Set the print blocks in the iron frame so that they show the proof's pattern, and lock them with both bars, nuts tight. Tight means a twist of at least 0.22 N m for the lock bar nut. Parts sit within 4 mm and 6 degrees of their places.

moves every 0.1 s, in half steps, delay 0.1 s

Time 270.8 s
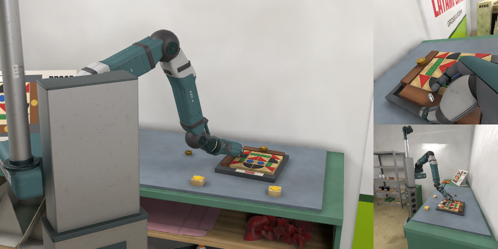C519 R545690716512559580598506481023t515519624i516570625m507543567e484579658

Ri498512500m500501504
Ri498511500m500501503
Ri498510501
Ri497509501
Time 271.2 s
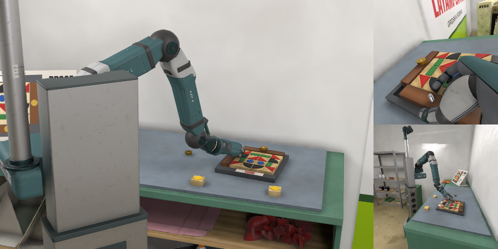C519 R545690716512559580598505481027t515518624i516576625m507543574e484579658

Ri497509501
hold
R500504500i497507500
R498478501i497506500
R495454503494496501500i497505499
R480448513480484494500i500497500
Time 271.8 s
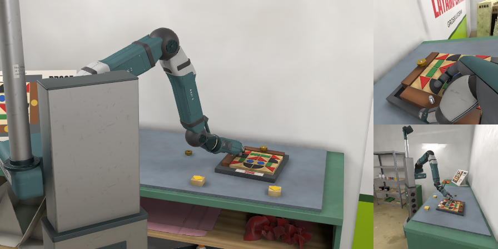C519 R545687716512560579598506481031t515517624i513584626m506544574e483577657

R464464522467472488500i502493500
R454482528458464486500i502493500
R452492529457460484500
R451496530459458483500
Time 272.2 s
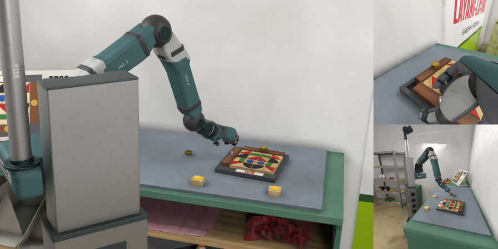C519 R538681720503576565600495502028t515517624i515578625m506544574e477567657

R451498530459458483500
R451498530460456485500
R451498530462456484500
R451498530465456484500
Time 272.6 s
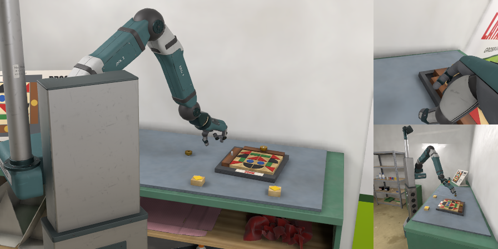C519 R528681724497592540593488534028t515517624i515577625m506544574e472563659

R451498530466454483500
R451498530466452483500
R449500529466452483500
R449502529469452484500
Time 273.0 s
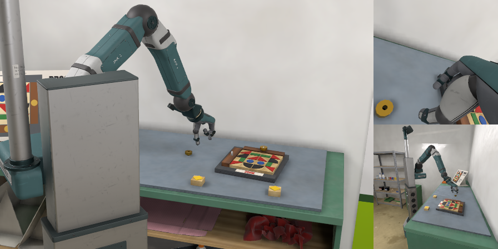C519 R518682729500599515575490566028t515517624i515577625m506544574e467561661

R453500526472454484500
R460500522476460487500
R467500518482468490500
R478500511490482495500
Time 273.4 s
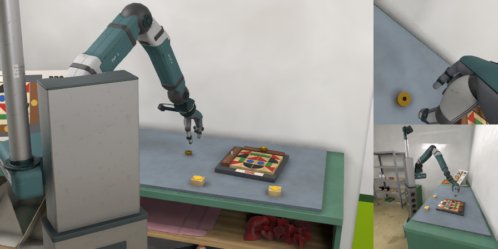C519 R509682733509600497550498587028t515517624i515577625m506544574e462560664

hold
R498500501
hold
R498506501
R489530505500498500500
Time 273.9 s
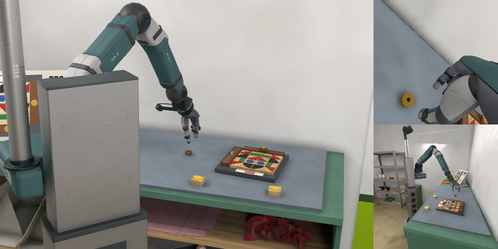C519 R508682734511599495545500589028t515517624i515577625m506544574e461560665

R481556507500496500500
R483570506
R489564505
R494540501
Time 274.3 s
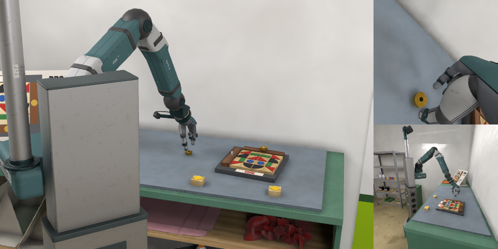C519 R505691735511599495544500590028t515517624i515577625m506544574e462566669

R497516499
hold
hold
Rt500505500i500494500
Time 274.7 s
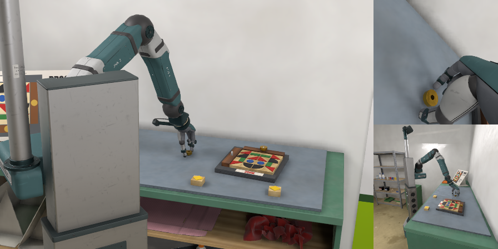C519 R504697735511599495543500590028t515517624i515577625m506544574e463569671

Rt500511500i500488500
Rt500511500i500488500
Rt500510500i500494500
Rt500503500i500495500
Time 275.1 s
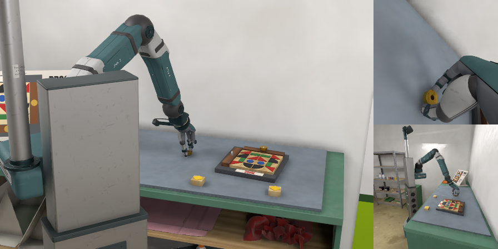C519 R504697735511599495543500590013t515527624i515567626m507544574e463569671

Rt501501499i501496499
Rt501504498i502491497m500500497
Rt501506498
Rt500508498i501492498m500500497
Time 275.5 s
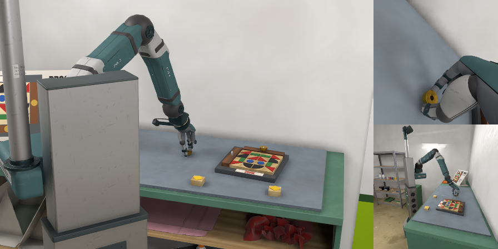C519 R504697735511599495543500590013t516526624i516564625m507544572e463569671

Rt500509498i500494499m500500497
Rm500500497
Rm500500497
hold
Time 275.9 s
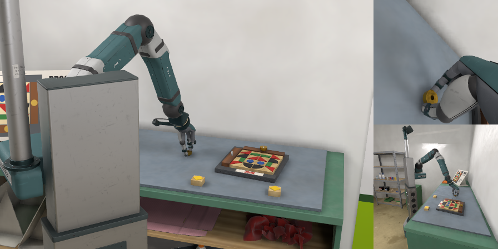C519 R504697735511599495544500590012t515527624i515565625m507544569e463569671

R500494500t500507499i501492498m500500497
R504466500
R511436495500502500500
R541420482500508500500m500500497
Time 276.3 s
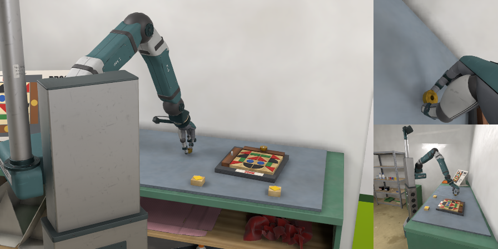C519 R505692735511599495544500590012t515527624i515565625m507544566e463568670

R573424467500514500500
R604452455500520500500
R619482449498522501500m500501499
R625498447498524501500
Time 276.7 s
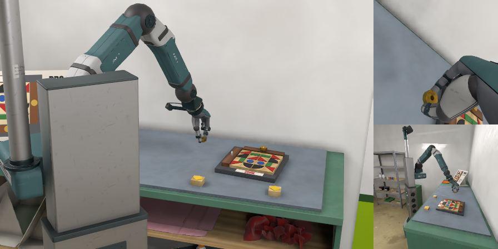C519 R521680728510599494553500585012t515527624i515565625m507544563e465560662

R620502448500522500500
R595508456501516497500
R565516468501510497500
R535514484
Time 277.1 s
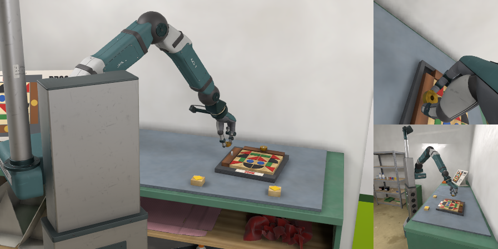C519 R542681719509599493564500577013t515527624i515565625m507545563e475565658

R512506493500502500500
hold
hold
R502500499
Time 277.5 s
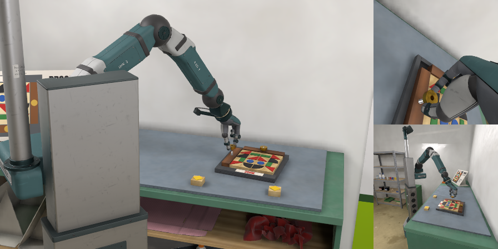C519 R545682717509599492566500575013t515527624i515565625m507545563e477567657

hold
hold
R500504500
R500510500
